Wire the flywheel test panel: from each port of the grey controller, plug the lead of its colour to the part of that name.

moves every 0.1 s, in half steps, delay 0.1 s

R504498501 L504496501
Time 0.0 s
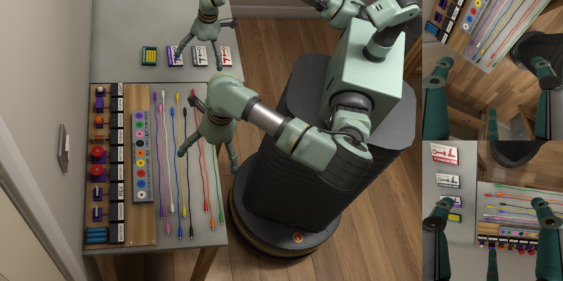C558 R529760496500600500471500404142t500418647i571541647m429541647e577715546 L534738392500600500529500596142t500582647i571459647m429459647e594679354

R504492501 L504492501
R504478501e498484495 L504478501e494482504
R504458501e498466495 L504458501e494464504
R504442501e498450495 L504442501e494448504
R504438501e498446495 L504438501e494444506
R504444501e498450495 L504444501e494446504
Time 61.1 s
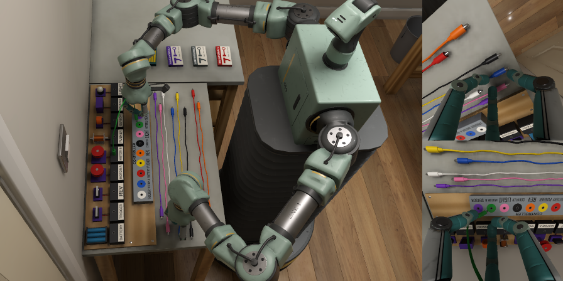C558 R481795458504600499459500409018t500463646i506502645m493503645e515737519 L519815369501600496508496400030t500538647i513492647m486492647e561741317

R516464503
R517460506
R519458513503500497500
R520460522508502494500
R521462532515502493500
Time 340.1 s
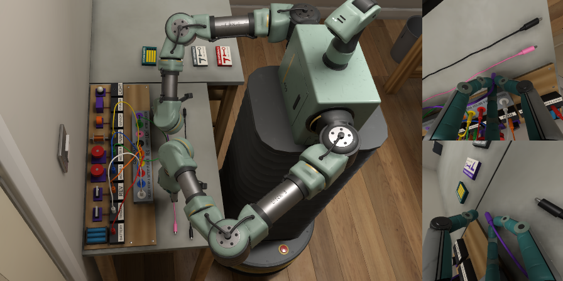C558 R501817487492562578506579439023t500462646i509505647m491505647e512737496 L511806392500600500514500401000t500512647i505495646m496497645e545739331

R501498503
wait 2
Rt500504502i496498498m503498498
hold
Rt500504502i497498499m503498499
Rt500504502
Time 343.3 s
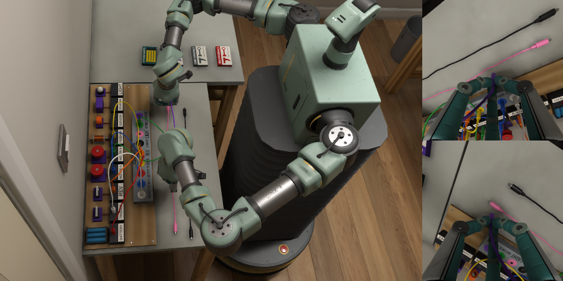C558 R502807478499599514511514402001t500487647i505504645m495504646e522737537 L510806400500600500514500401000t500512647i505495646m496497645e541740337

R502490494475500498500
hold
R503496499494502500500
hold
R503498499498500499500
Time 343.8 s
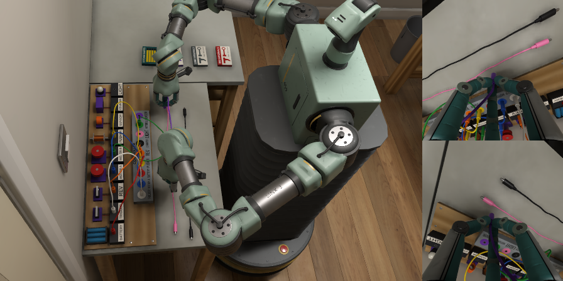C558 R502806476500600500510500401001t500487647i505504645m495504646e525739542 L510806400500600500514500401000t500512647i505495646m496497645e541740337

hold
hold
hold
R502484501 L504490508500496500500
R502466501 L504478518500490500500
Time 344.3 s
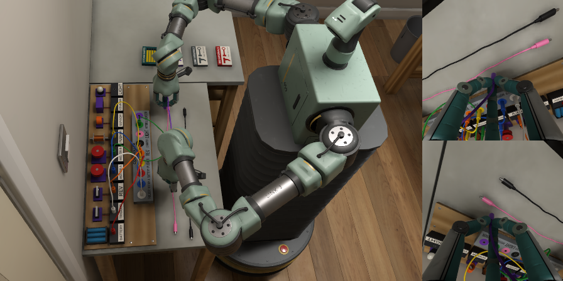C558 R502806476500600499511499401001t500488647i505504645m495504646e525739543 L511806400500600500515500401000t500512647i505495646m496497645e541740337

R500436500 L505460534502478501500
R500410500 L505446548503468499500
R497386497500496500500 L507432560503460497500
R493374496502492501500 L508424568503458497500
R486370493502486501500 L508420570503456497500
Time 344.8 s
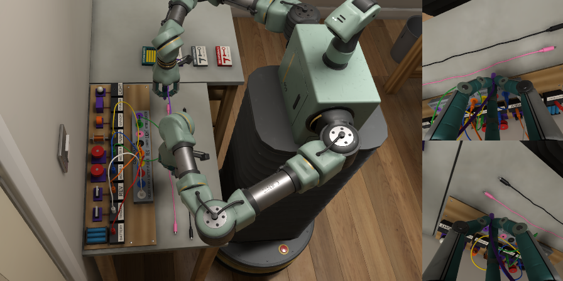C558 R501787476500600500513500401001t500488647i505504645m495504646e524727543 L511794411501600502538501407000t500512647i505495646m496497645e536737344

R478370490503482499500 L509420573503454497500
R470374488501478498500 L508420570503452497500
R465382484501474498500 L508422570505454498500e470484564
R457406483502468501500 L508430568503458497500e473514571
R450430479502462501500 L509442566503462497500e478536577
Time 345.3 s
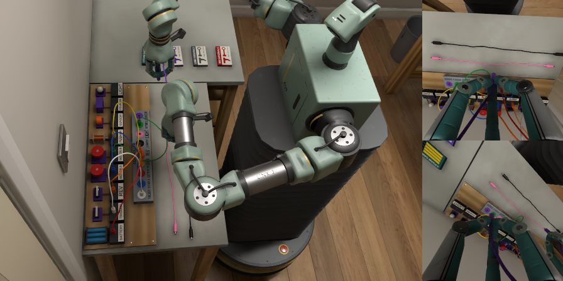C558 R493760474501600500530500405001t500488647i505504645m495504646e522708537 L513777427502600505567502426000t500512647i505495646m496497645e529733357

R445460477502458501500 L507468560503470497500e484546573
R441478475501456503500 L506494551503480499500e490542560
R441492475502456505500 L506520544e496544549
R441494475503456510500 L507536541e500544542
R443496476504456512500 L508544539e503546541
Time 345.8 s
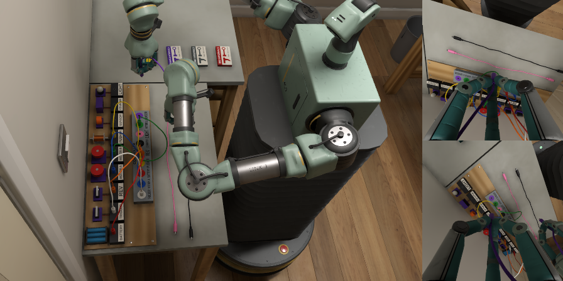C558 R480755469498600502560503420001t500488647i505504645m495504646e519702527 L514777439503600507578502437000t500512647i505495646m496497645e526743371

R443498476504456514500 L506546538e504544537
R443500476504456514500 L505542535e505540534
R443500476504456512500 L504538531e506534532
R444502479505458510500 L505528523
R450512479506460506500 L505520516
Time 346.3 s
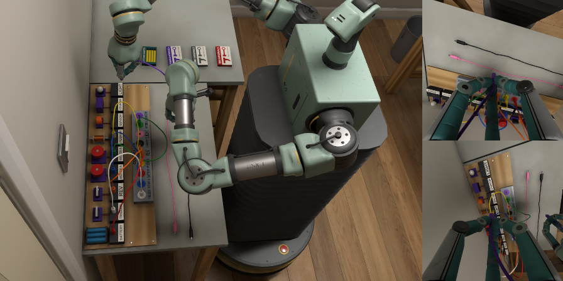C558 R466755464489599503582511444001t500488647i505504645m495504646e516701518 L515786446503600507577502437000t500512647i505495646m496497645e527751378

R460532482506468502500
R471554486503478497500 L503502503
R484578492503488492500
R495594496501494490500
R501604498501498490500
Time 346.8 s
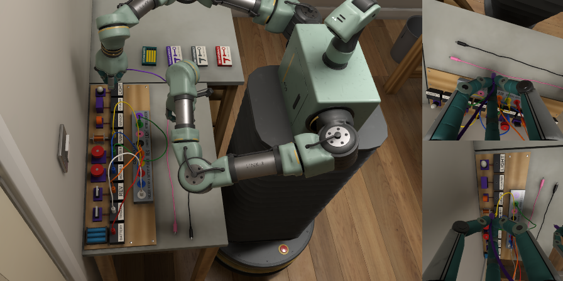C558 R459769461491600504591509459001t500488647i505504645m495504646e513708510 L515788447503600507577502437000t500512647i505495646m496497645e528752379

R502606501501500490500
R503604499501500490500
R503596499501500490500
R504578499501500492500
R503556499
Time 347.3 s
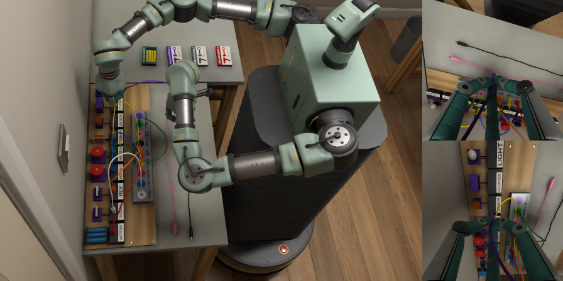C558 R459792461500600505591502459001t500488647i505504645m495504646e512722506 L515788448503600507577502437000t500512647i505495646m496497645e528752379

R504532499501502498500
hold
hold
R503498499500500500500
hold
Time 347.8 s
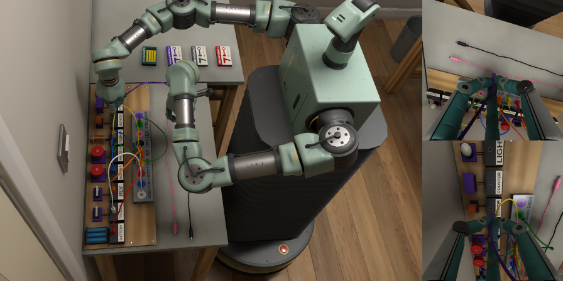C558 R459796461501600505591501459001t500488647i505504645m495504646e512725505 L515788448503600507577502437000t500512647i505495646m496497645e528752379

hold
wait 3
R504496499 L503498497
R505494498
hold
hold
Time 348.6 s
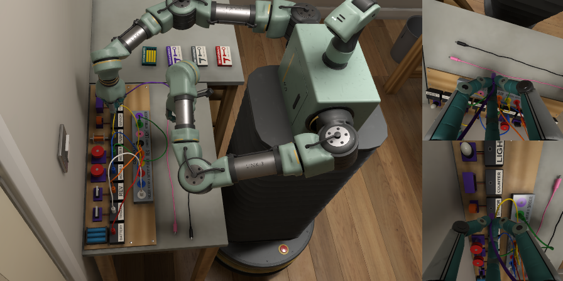C558 R459796461501600505591501459001t500488647i505504645m495504646e512725504 L515788447503600507577502437000t500512647i505495646m496497645e528752379

hold
R502508501
R502520501
R502532501498498499500
R503536499
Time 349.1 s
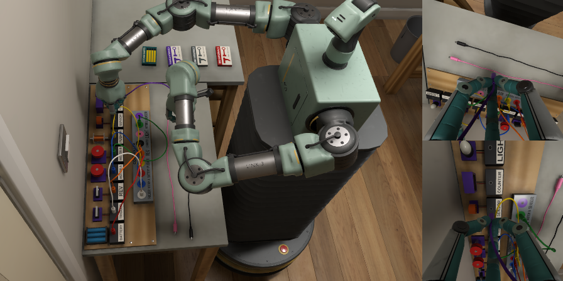C558 R459799461501600505591501459001t500488647i505504645m495504646e512727504 L515788447503600507577502437000t500512647i505495646m496497645e528752379

R503532499
R504524499
R504516501
R502512501
R503514499
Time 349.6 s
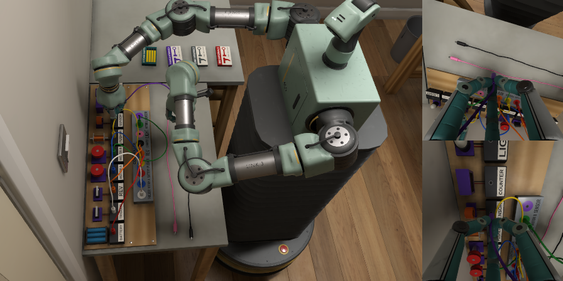C558 R459805461501600504591500460001t500488647i505504645m495504646e512731503 L515788447503600507577502437000t500512647i505495646m496497645e528752379

R504516499
R504518499
R504522501
R506526502
R506526502t500514492i488492491m512491491
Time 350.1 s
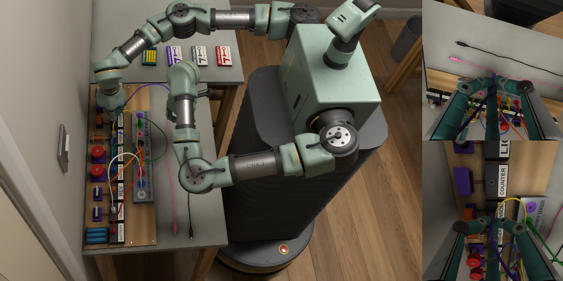C558 R459807461501600504591501460001t500488647i505504645m495505646e512733502 L515788447502600507577502437000t500512647i505495646m496497645e528752379

Rt500515492i487491490m514490490
R503518503t500513493i489492492m511491492
R504504501t500511495i491493494m508493494
R504500501t500507497i495495497m504495497
R504498501
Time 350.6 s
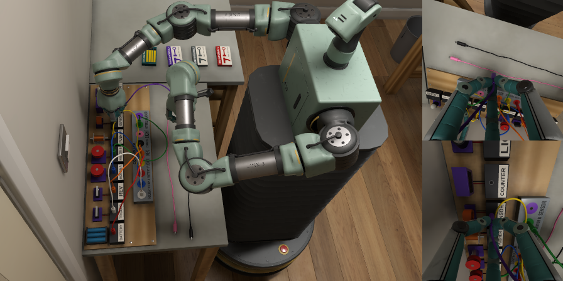C558 R459808461501600504591501460001t500488647i505505645m496505645e512733502 L515788447503600507577502437000t500512647i505495646m496497645e528752379

Rt500508497i494495497m505494497 L503496499
Rt500509496i493494496m507494496
Rt500510495i492493495m508493495
Rt500511495i491493494m509492494
Rt500499499i503502500m497502500
Rt500496499
Rt500495499i504502500m496502500
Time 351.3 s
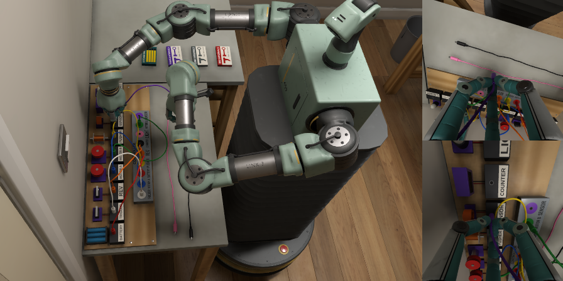C558 R459808461501600504591500460005t500486647i506506645m494506645e512733502 L515788447503600507577502437000t500512647i505495646m496497645e528752379

Rt500495499i504502500m496501500
R504498499t500495499i504502500m496502500
Rt500495499i504502500m496501500
Rt500493501i504501500m496501500
Rt500492501i504501500m496501500
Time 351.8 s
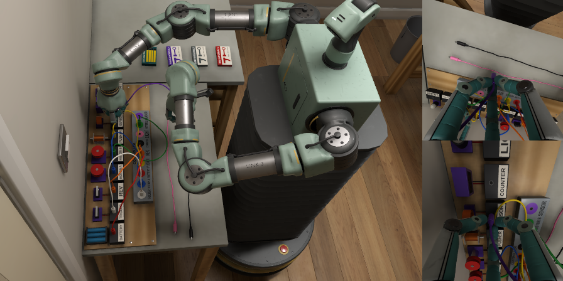C558 R459809461501600504591500460016t500479645i511508645m490508645e512733502 L515788447503600507577502437000t500512647i505495646m496497645e528752379

Rt500491501i504501500m496501500
Rt500492500i504502500m496501500
Rt500492500i505502500m495502500
Rt500493500i505502500m495502500
Ri505503501m494503501
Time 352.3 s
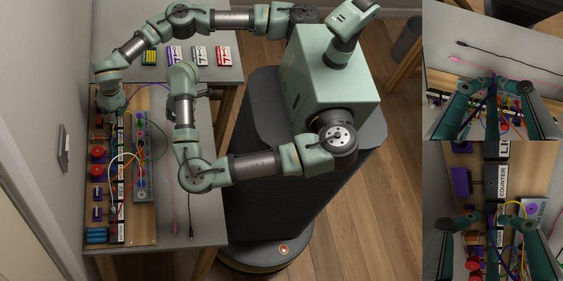C558 R459809461501600504591500460032t500465646i518510645m485509644e512733502 L515788447503600507577502437000t500512647i505495646m496497645e528752379

Rt500498500i506503501m494503501
Ri506504501m494503501
R504494501i506503500m493503501
R502490501i506503500m493503501
R501486503i506503500m493504501
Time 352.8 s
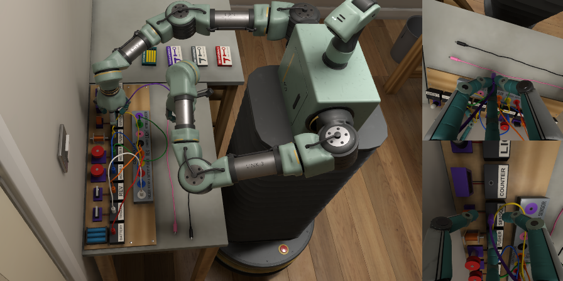C558 R459808461501600504591500460046t500462646i526515646m478513645e512733502 L515788447503600507577502437000t500512647i505495646m496497645e528752379

R501484503i506504501m493504501
R501482503i506504501m493504501
R501482503i506504500m493504500
R502484501i504502500m494503500
R502484501497500501500m494503500
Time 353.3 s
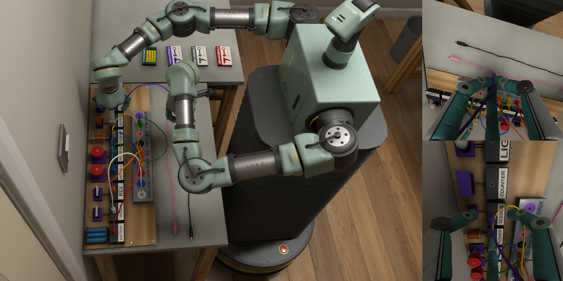C558 R459805462501600504591500460061t500462646i535520647m468518646e512731503 L515788447503600507577502437000t500512647i505495646m496497645e528752379

R501484503
R501484503
R501484503
R501484503
R501484503
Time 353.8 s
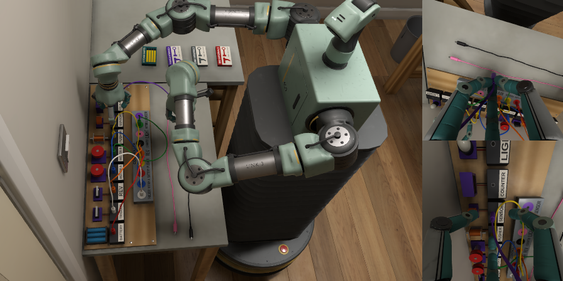C558 R458802462501600503592500460064t500462646i536520647m465520646e512729504 L515788447503600507577502437000t500512647i505495646m496497645e528752379

R501484503
R501484503
R501484504
R501484504
R501484503
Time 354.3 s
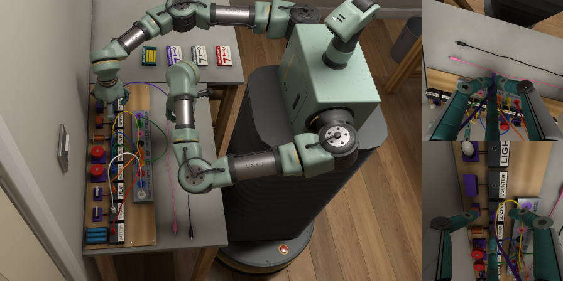C558 R457800463501600503591500460064t500462646i536520647m465520646e512728505 L515788447503600507577502437000t500512647i505495646m496497645e528752379

R501484503
R501484503
R501484503
R501484503
R501484503497500501500
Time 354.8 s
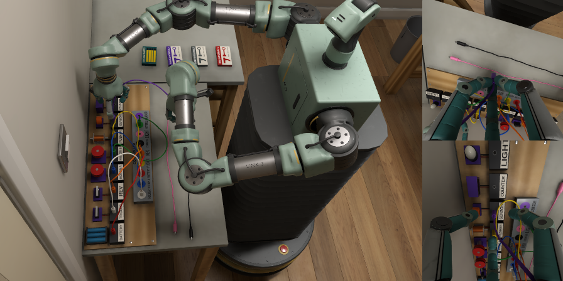C558 R457797464501600503591500460064t500462646i536520647m465520646e512726505 L515788447503600507577502437000t500512647i505495646m496497645e528752379

R501484503
R501484503
R501484503
R501486503
hold
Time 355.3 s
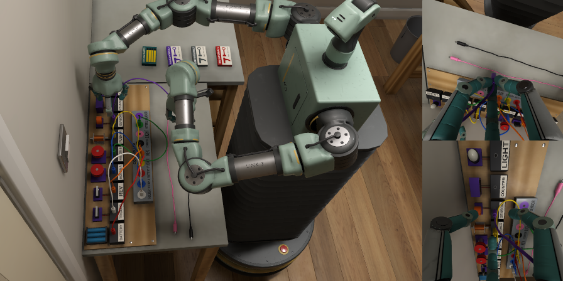C558 R456794464500600502591500460064t500462646i536520647m465520646e512724506 L515788447503600507577502437000t500512647i505495646m496497645e528752379

hold
hold
R504484499t500493500i503502500m497502500
R504468499501500503500t500489500i507504500m493504500
R504440499500500506500
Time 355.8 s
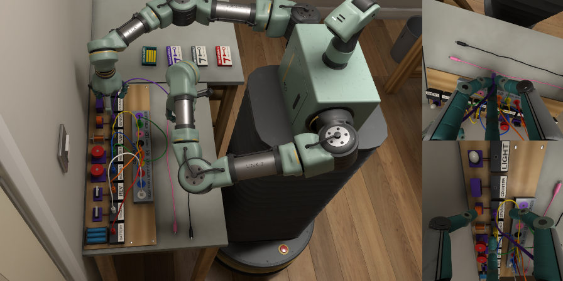C558 R456790464500600502591501460075t500454647i540523647m460523646e512723507 L515788447503600507577502437000t500512647i505495646m496497645e528752379

R505418498499500510500
R504392499497500514500
R506380500499500515500
R509378503499502515500
R516386510498506512500
